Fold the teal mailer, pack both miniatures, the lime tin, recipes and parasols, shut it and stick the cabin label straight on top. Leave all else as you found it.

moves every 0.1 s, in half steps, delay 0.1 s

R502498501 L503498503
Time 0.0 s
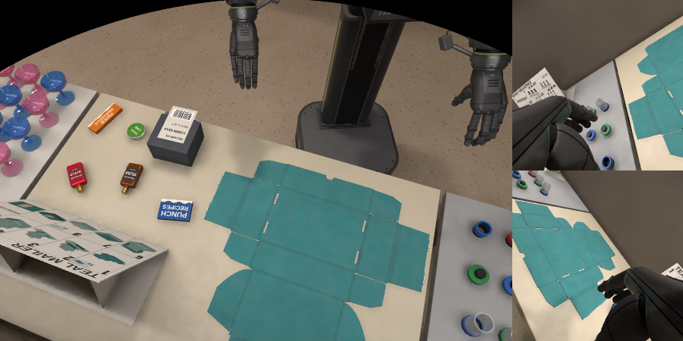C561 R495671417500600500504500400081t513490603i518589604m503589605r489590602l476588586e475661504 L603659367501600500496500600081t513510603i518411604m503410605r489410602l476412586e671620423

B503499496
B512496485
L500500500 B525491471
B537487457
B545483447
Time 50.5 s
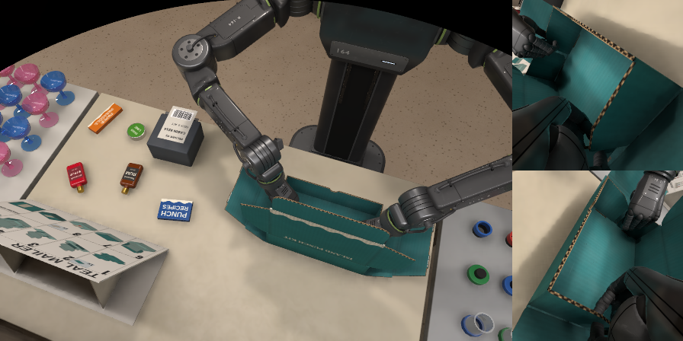C561 R512726351481598508578520441000t511529590i517541590m505538553r492535547l482535543e461667421 L563730324508593463594481473000t513472590i517461590m506463553r491463547l481464542e645653353

L507506502472502512500
L509504503467502516500
L509504503463504517500
Rt508518489r499501500 L507504504464504519500
L507504504462504520500
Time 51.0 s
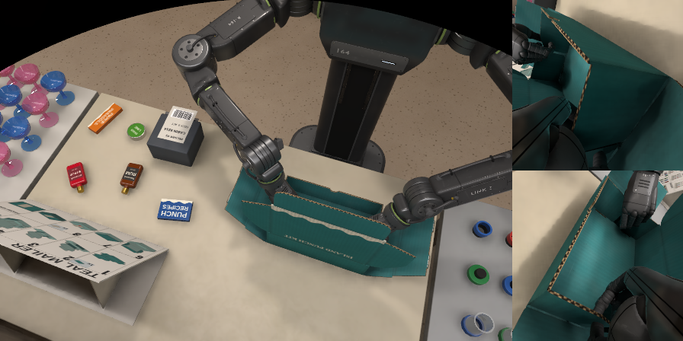C561 R512726351481598508578520441000t511529590i517541590m505538553r492535547l482535543e461667421 L564730323499583444595484475000t512473591i517461590m506463553r491463547l481465542e652657356

L507506504462504520500
Rt504510495i501494497 L507504504460502520500
R499504502t499500500i500499500r501499500 L509506503460502520500
R499502502t500499500i500501500 L509508503465502517500
R499498502t500499500i500502501 L506506500476502511500t505480489i502511491
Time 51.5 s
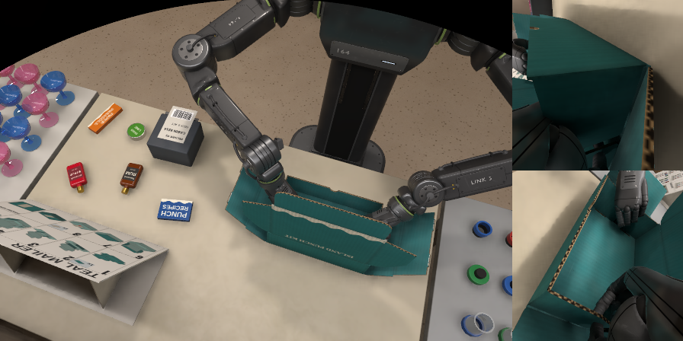C561 R512726352481598508578521441000t510527590i517541590m505538553r492535547l482535543e461667421 L565729323488567426597490476000t511473591i517461590m505462553r491463547l482465542e660668362

R499494502t501498500i500503501 L506510500
R500490500t501497500i500503501
R502468501t501492500i499512501m500499504r500500503l500499503
R504428507t501489500i498517500m500498506r500499503
R490404509493496498500t500487501i497520500m500498506r499499506l500499505
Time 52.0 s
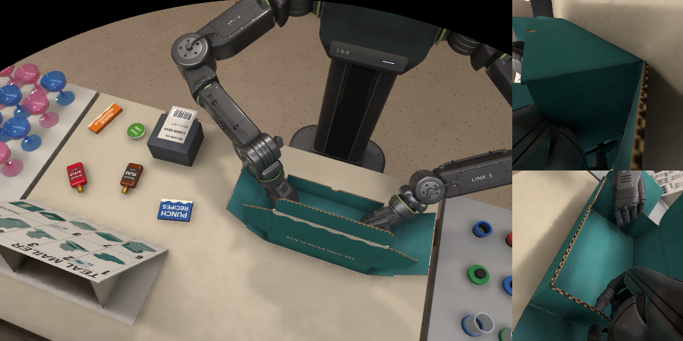C561 R512721352480598508578521441012t512520590i516552592m505537556r492535549l482534545e460666422 L565728323487565425597491476000t512473591i517461590m505462553r491463547l482465542e661669363

R466402510481490493500t501491501m500500505e466462546
R441416512472484490500t501496500m500501504 Le504518507
R426428510465482488500t501500499r500500502l500500501
R412440514467482489500m500500502r500500502l500500501
R401454519475486493500
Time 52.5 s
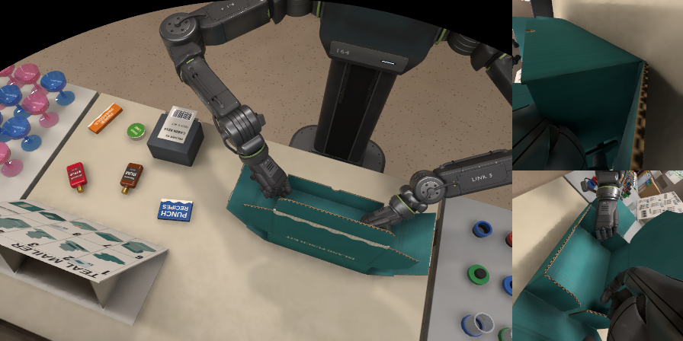C561 R501704354487598489585505447026t513513590i514566591m505537562r491534554l481534548e453660435 L565728323487565425597491476000t512473591i517461590m505462553r491463547l482465542e660668362

R390470525483490499500l501500501
R384486531490494503500t501500500
R383498533495496506500
R383506533496496507500l500499501
R400530528
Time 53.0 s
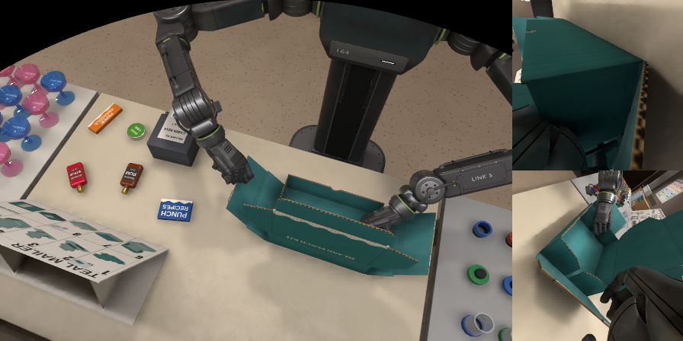C561 R477701359487597479587501451026t514513590i514566591m505537562r491534555l482533549e448660450 L565728323487565425597491476000t512473591i517461590m505462553r491463547l482465542e660668362

R431566521500498506500e497508524
R464576511e500512513
R487556504e501512504
hold
hold
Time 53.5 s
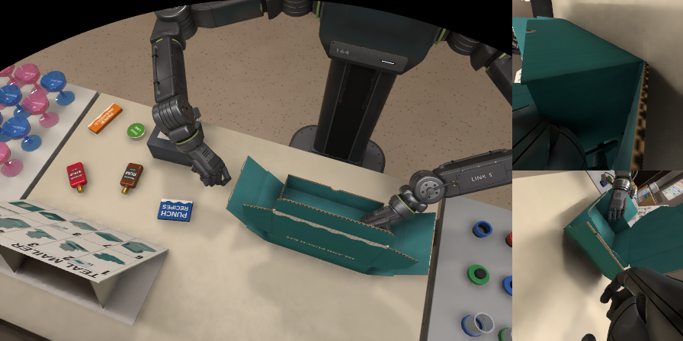C561 R468712362485597479588503452026t514513590i514566591m505537562r491534555l482533550e448662453 L565728323487565425597491476000t512473591i517461590m505462553r491463547l482465542e660668362

R502500501
hold
hold
hold
R504498499
R506498498
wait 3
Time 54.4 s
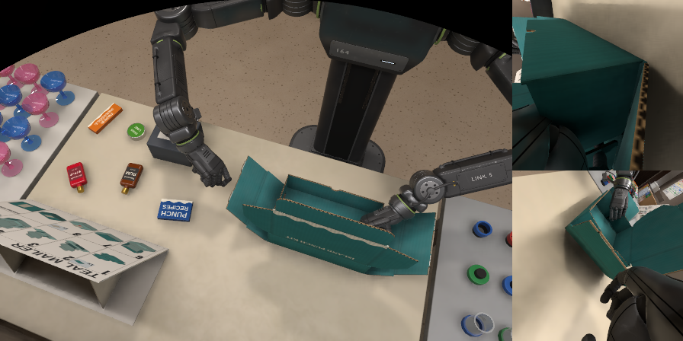C561 R468712362485597479588504452026t514513590i514566591m505537562r491534555l482533550e448662453 L565728323487565425597491476000t512473591i517461590m505462553r491463547l482465542e660668362

hold
Rt501499503i500502504m500500503r500500501
Rt502494509i500510511m499503517r500499512l501499503
Rt499486513i502518513m498520536r499509533l501501522
Rt498480510i503520508m499546538r497538545l498520539
Rt499483505i504512502m499545526r498552535l493549534
Rt500490500i503503500m500532508l493553515
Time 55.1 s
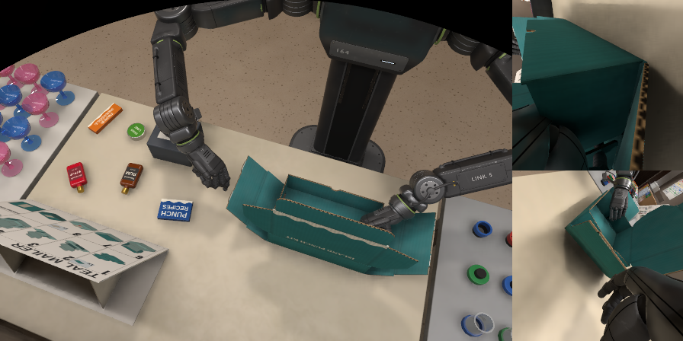C561 R468712362485597479588504452066t513496604i515587605m503564603r490551597l482539581e448662453 L565728323487565425597491476000t512473591i517461590m505462553r491463547l482465542e660668362

Rt499496499i502501500m500517500r501523502l496535499
Rr500511498l500515495
Rt499499500r500507499l501506497
hold
Rl500501499
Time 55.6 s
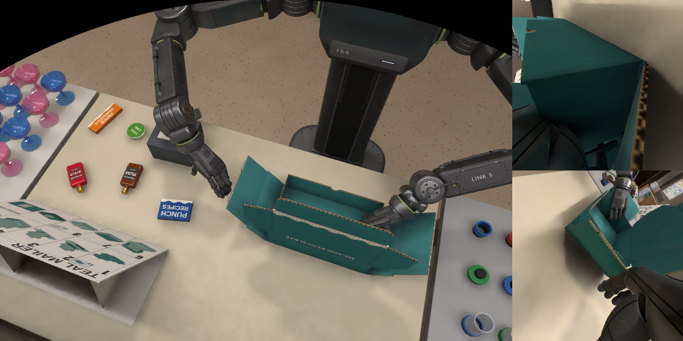C561 R468712362485597479588504452081t513489603i518589604m503590605r489590603l477586587e448662453 L565728323487565425597491476000t512473591i517461590m505462553r491463547l482465542e660668362

R511500497497498497500t500509501i500496501m500495500r500496500l500497502
R538502488495494491500t500512501i500491501m500490500r500490500l499495503
R567504480491488484500t500508501i500488501m500487500r500489499
R588506473489484478500t500505500i500495500m500494500r500491499l500496502
R595502469487482479500t500503500i500496500m500496500r500496500l500497501
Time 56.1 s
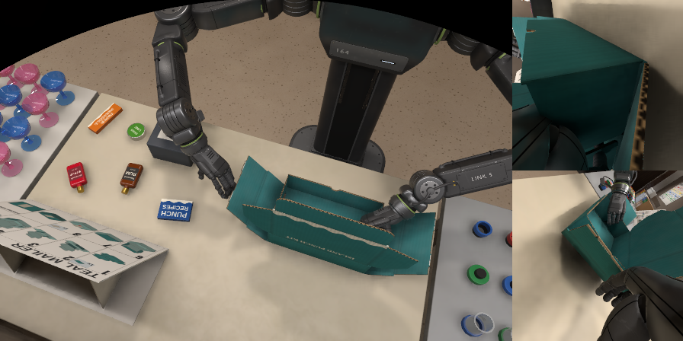C561 R475712360491597476589497455067t513500605i518579606m503579605r489580602l476581589e449664451 L565728323487565425597491476000t512473591i517461590m505462553r491463547l482465542e660668362

R596488465487480491500t500507500i500499500m500500501r500498500
R593472462487482504500t500513500i500495500m500497500e512498448
R592462460490486516500t500499500i500499500m500499500l500499500
R593462462493492519500t500496500l501498501
R593472463499498517500
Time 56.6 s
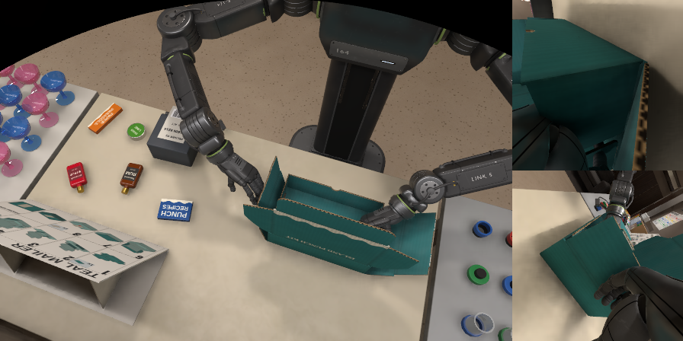C561 R494709352496594468594493467056t513507605i518575605m503576605r489577602l477578590e451664440 L565728323487565425597491476000t512473591i517461590m505462553r491463547l482465542e661668362

R593488468502502512500
R586508472500502508500l500501500
R579530476
R563550481i500509500m500504500e523518460
R546564486496500501500t500503500i501505500m500497500r500496500l500497501
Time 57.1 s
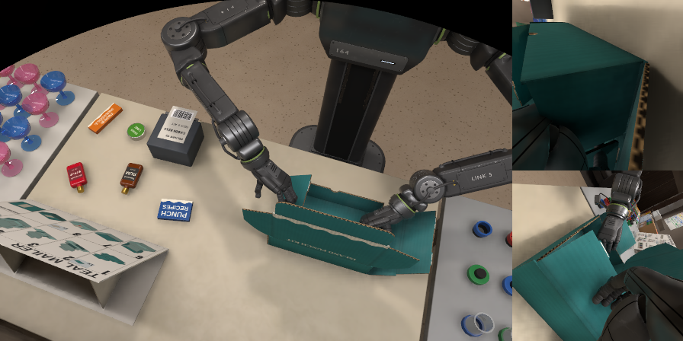C561 R510708346489594468594500467058t513502605i517569606m503576605r489577602l477577591e456665429 L565728323488564425597490476000t513473591i517462590m505462553r491463547l482465542e660669362

R527566492494500502500t500504500i501498500m500499500
R511562497t500512500i500489499m500496500r500491500l500492501
R502554501496500501500t501521498i500484498m500495499l500494500
R496546501t502531494i500480497m500490499r500493500l500494499
R492536502496498499500t502523495i500486498m500492499r500496500
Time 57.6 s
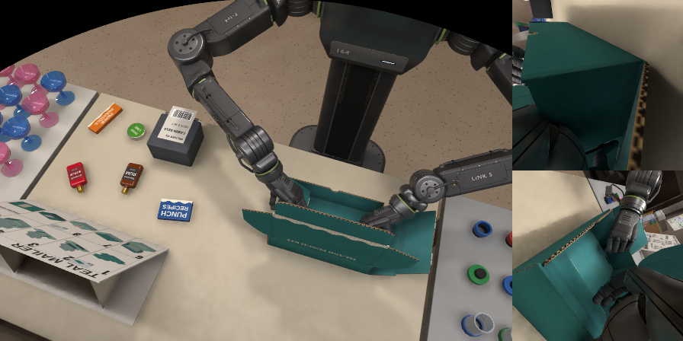C561 R515720344488593465594499467043t512513604i517564605m503572605r490568602l478568593e458670427 L565728323488565425597490476000t513473591i517462590m505462553r491463547l482465542e660668362

R492530502495498497500t503527493i500484497m500490499r500493500l499495499
R494526502494496495500t504526492i500485497m500491499r500491500l499492500
R494524502494496493500t505526492i500486497m500491499r500491500l500492500
R497522503495496491500t506526491i500488497m500492499r500492500l500493500
R497520503495496491500t506525491i500491497m500494499r500494500l500494500
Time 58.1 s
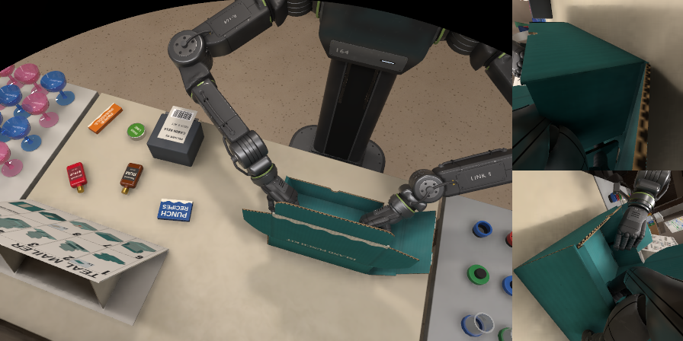C561 R512725345491592461595496468015t511525602i517548603m503557603r490557602l477559592e457673431 L565728323488564424597490476000t513473591i517462590m505462553r491463547l482465542e660669362

R499516502496496493500t506524491i500493498m500495500r500494500l500494500
R501510502496496495500i500492498m500496500r500495500l500495500
R501510502
R501510502499498496500i499490496
R501510502499498496500t507519492i499489495
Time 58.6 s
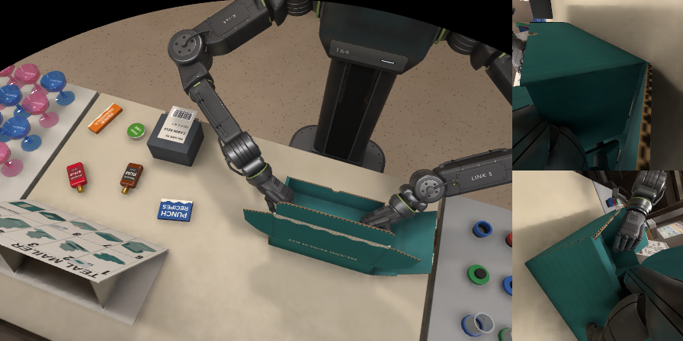C561 R511726346496591458595491471005t510531601i518547604m504550603r490550602l477551592e456674433 L565728323488564424597490476000t513473591i517462590m505462553r491463547l482465542e661669362

R501510502
R498510501499498498500
R499510502499498498500r500495498
R497510503499498498500t508521492i499484494m500496499l500498500
R497510503499498496500t508520492
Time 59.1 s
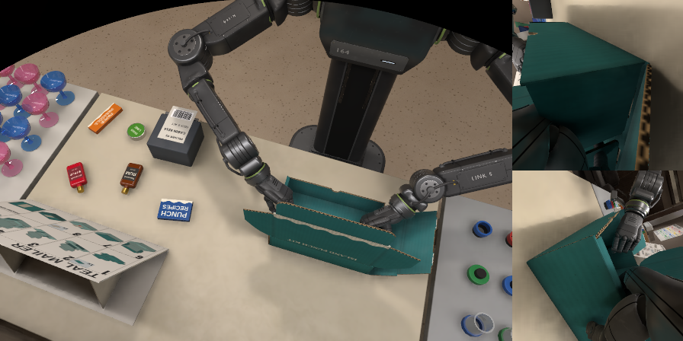C561 R511726346498590456595488472005t510532601i517548604m503550603r489549602l477551592e456675434 L565728323488564424597490476000t513473591i517462590m505462553r491463547l482465542e660669362

R497510503499498496500i499483493
R496510501499498496500t509520491r501495498l501497499
R496510501499498496500
R497510503498498494500
R497512503498498494500i495482492
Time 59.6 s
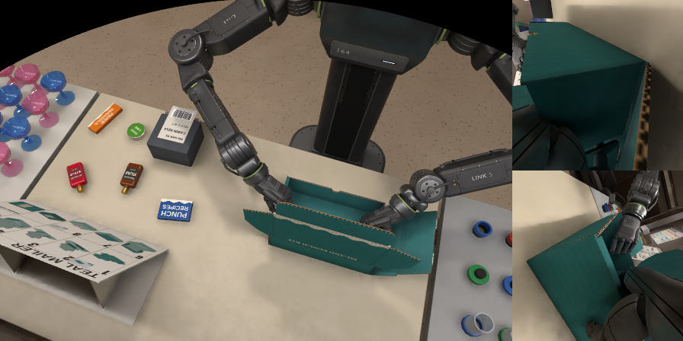C561 R511725345502589455595485474004t512532602i521547605m503549603r489549602l477551592e456676435 L566728323488564424597490476000t513473591i517462590m505462553r491463547l482465542e660669362

R495512504498498494500
R495512504500498494500
R495510504501498496500
R495510504498498494500t509519492i497482491
R495510504498498494500
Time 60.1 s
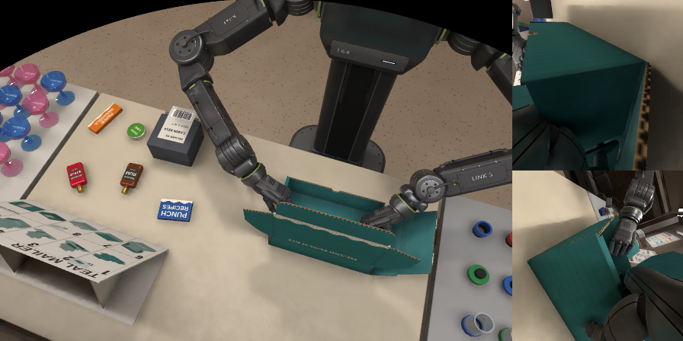C561 R511725346506589454595481476004t511532602i519547605m503549603r489549602l477551592e456677436 L566728323488564424597490476000t513473591i517462590m505462553r491463547l482465542e660669362

R495512504498498494500
R495512504498498494500
R495512504498498494500
hold
hold
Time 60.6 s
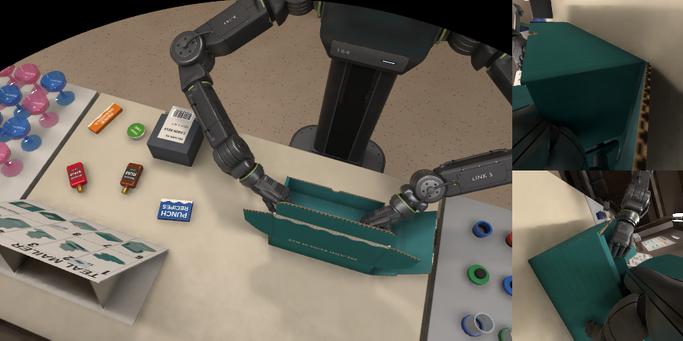C561 R511725346510588453595477478004t512532602i519547605m503549603r489549602l477552592e457679437 L566728323488564424597490476000t513473591i517462590m505462553r491463547l482465542e660669362

Rt510519492i497481490m500496498
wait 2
R497516503504504505500t510516494i498483492
R499522502507508515500t508513496i498485493m501497499
R499528502509510522500t507510497i499487495m501498499r501496498e499474482
R498530501510512526500t505509497i500490496m500499499
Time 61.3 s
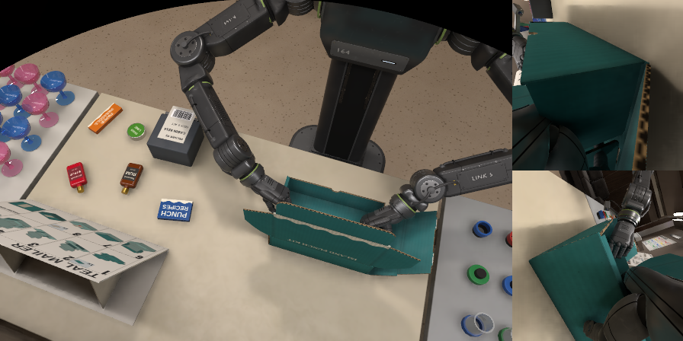C561 R511726346505589454595482476005t514531603i517547605m504549603r489549602l476551592e456677435 L566728323488564424597490476000t513473591i517462590m505462553r491463547l482465542e660669362

R498532501510514526500t503508498r501498499l501498500
R498530501509514524500t502507498i499490496
R496526501508510519500t501507498i500491496m500500501r500499500
Rt501507498i501492497
Rt499508497i501493498m500501502
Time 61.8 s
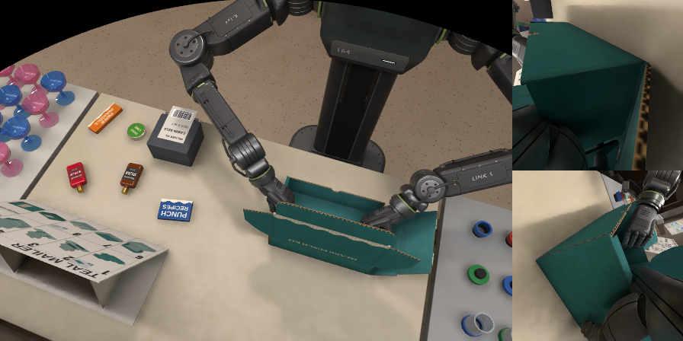C561 R511729346487591460595499468006t514530603i516547605m503549603r490549602l477549592e457673431 L566728323488564424597490476000t513473591i517462590m505462553r491463547l482465542e660668362

R494518502501502502500
Rt500509497i500491497m500499500r500499500
hold
hold
R494512500499498498500t501512496i499489496m500498499
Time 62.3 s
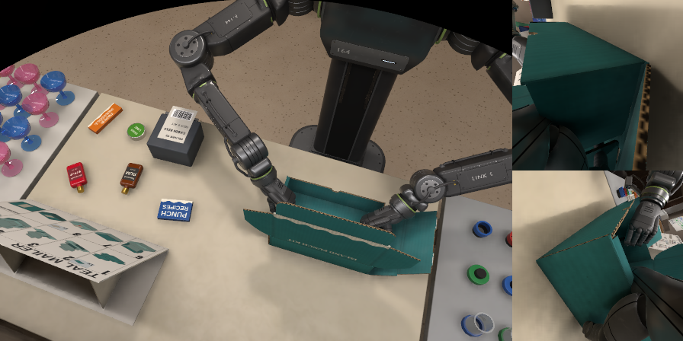C561 R511729346486591460594500467006t513530603i518547605m503550604r490549602l477549592e457673430 L566728323488564424597490476000t513473591i517462590m505462553r491463547l482465542e660669362

R492508500496498495500t502521491i499484494m500495498r500497499l500498500
R492506500496496493500t503525488i499482492
R492502500496496493500i498482492m501495498r500496499l500498499
R492500502496496493500t502526487i497481491m501495498l500497499
R492496500495496491500i500481492
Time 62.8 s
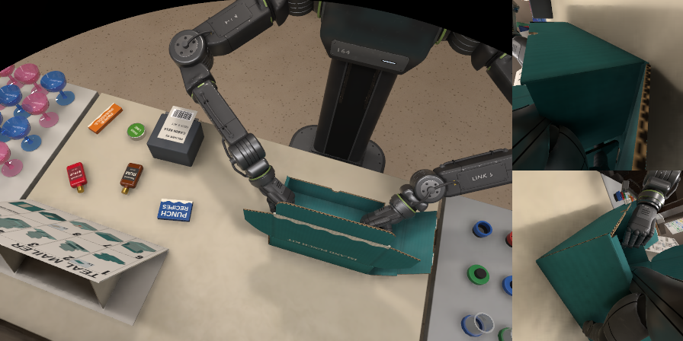C561 R511729346491591459595496469004t514531603i517547606m504548604r489548602l477548592e457673431 L566728323488564425597490476000t513473591i517462590m505462553r491463547l482465542e660668362

R492492500495496489500l501498500
R492490500495496489500
R492488500493494490500
R492488500493494490500
R492488500493496490500
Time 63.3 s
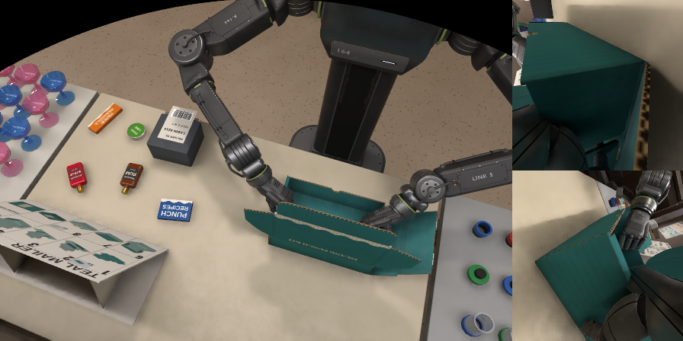C561 R511728346496591458595491472004t514530604i516546606m504547604r489548602l477549592e456674433 L566728323487564425597491476000t513473591i517461590m505462553r491463547l482465542e661669362

R492492502493496490500
R494494502493496490500
Rt502528486i500484492m500497499l500497499
R492496502493496490500
R492496502493494490500
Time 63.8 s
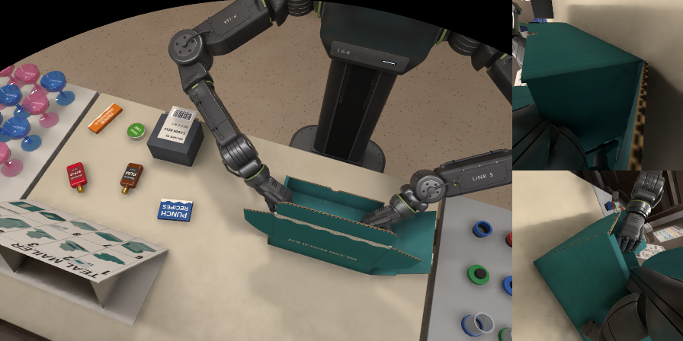C561 R511727346500590457595487473004t514529604i517545605m504547604r489547602l477548592e456675434 L566728323487565425597491476000t513473591i517461590m505462553r491463547l482465542e661669362

R492496502493494490500
R492494502495494489500
R492496502495494489500
R492496502495496489500
R494496502493496490500
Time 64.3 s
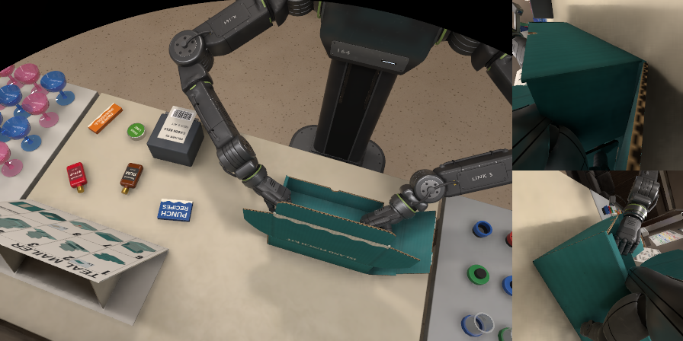C561 R511727346505590456595483475005t515529604i518545605m504547604r489547602l477549592e456676435 L565728323488565425597491476000t513473591i517461590m505462553r491463547l482465542e660669362

R494496502493496490500
R494498502493496492500
R494498500493496492500
R494498500494498493500t500529485i499485493m500498499l499497499
hold
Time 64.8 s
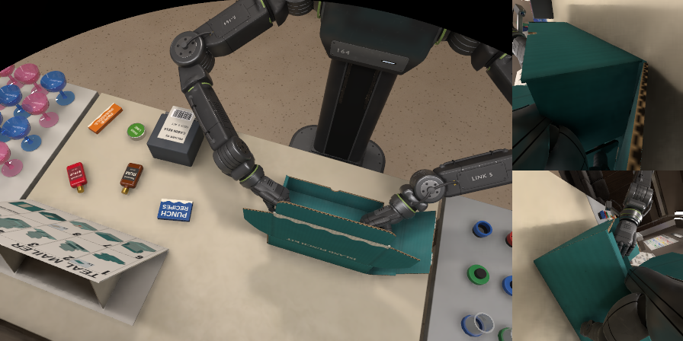C561 R511727346509589455595478477005t515529604i517545605m504547604r489548602l477549592e457678436 L565728323487565425597491476000t513473591i517461590m505462553r491463547l482465542e660669362

hold
R496500501497502505500t499526487m499499499
R498506501500506513500t498523490i501488495m499500500
R500512500502510520500t498520492i501489496m500501500r500498500e496472487
R502516499503512524500t497517493i501489496
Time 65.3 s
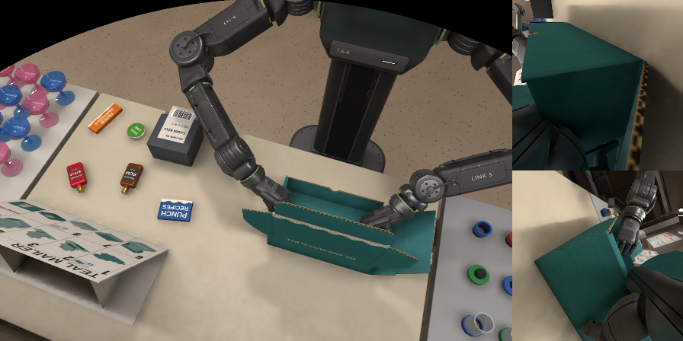C561 R510728346504590456595484475005t514531604i517547606m503549605r489549603l477550592e456676435 L565728323488564425597490476000t513473591i517461590m505462553r491463547l482465542e660669362

R504520499506514525500t497515494r501497499
R503526497506514527500t498514495i499489496r501496499
Rt499513495i499491496m500498499
Rr500498499l501498500
Rt503512496i499490496r500497499
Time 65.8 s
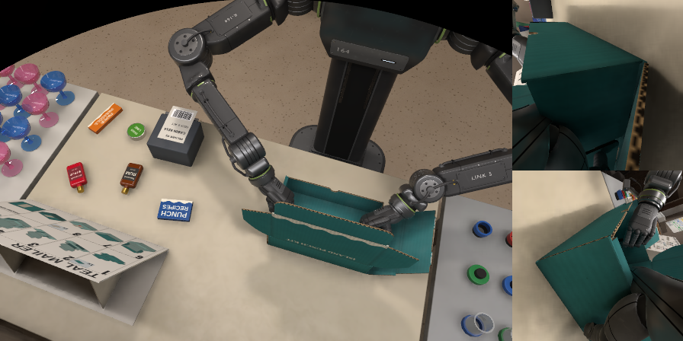C561 R511729346487591460595499467005t511530603i518546606m504548604r490548603l476548592e457672431 L565728323488564425597490476000t513473591i517461590m505462553r491463547l482465542e660669362

Rm500499500
R498516499501500502500t503511497i499491497
hold
hold
hold
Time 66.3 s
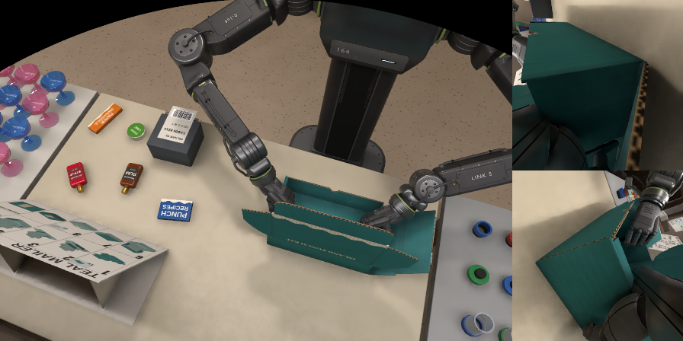C561 R511730346487591460595499467005t511529604i517546606m504548604r489547602l476547592e457672430 L565728323488564425597490476000t513473591i517461590m505462553r491463547l482465542e660669362

R496512499499500498500t503520492i499487495m500498499r500497499l501498499
R496508499499498496500t505527487i499483492m500495498r500496498
R496504499498498492500t505528487
R496502499496496493500t505529486i499481492m500495498
R496498499495496491500l500499500
R496494499495496491500
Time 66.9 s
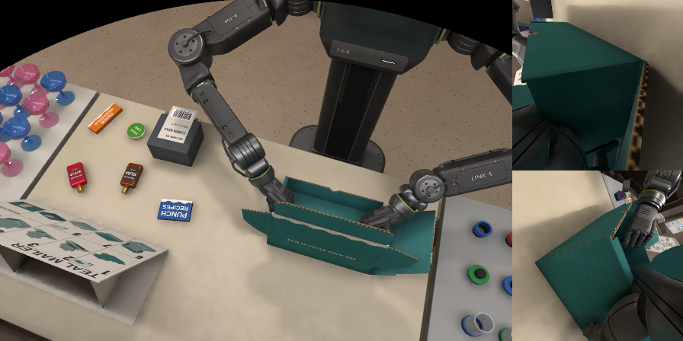C561 R511729346490591459595496469004t512529604i518545606m503547604r489547602l477547592e457672431 L565728323488565425597490476000t513473591i517461590m505462553r491463547l482465542e660669362

R496492499495496491500i498482491
R496490499495496491500
R496488499495496491500
R496488499495496489500
R494490502495496489500
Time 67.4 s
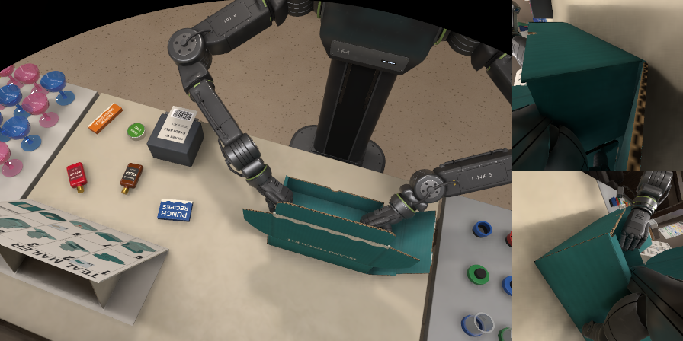C561 R511728346496591458595491471004t513529604i518545606m503547604r489547602l477548592e456673433 L565728323488565425597491476000t513473591i517461590m505462553r491463547l482465542e661669362

R494492502495496491500
R494494502493496492500
R494496502493496492500
R494496502493496490500t502530485l500497499
R494496502495494489500
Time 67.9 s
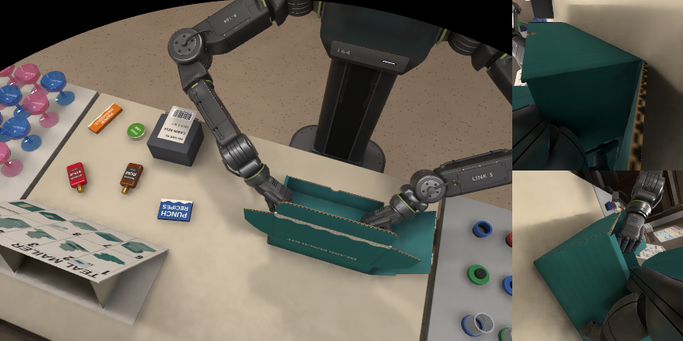C561 R511727346500590457595487473004t513528604i518544606m503546604r489547602l477548592e456674434 L566728323487565425597491476000t513473591i517461590m505462553r491463547l482465542e661669362

R492496502495494489500
R492496502493494490500
R492496502493494490500
R492494502493496490500
R492494502493496490500
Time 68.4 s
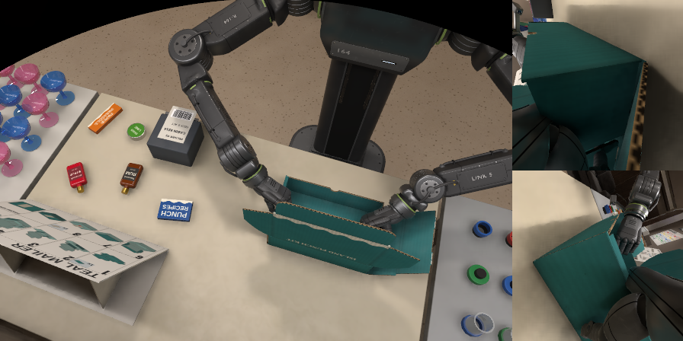C561 R511727346504590456595484475004t513528604i518544606m503546604r489546602l477548592e456675435 L565728323488565425597490476000t513473591i517461590m505462553r491463547l482465542e660669362

R492496502493496490500
R492496502493494490500
R494498500493496490500t500531484i498483492m500497498r501497499
hold
hold
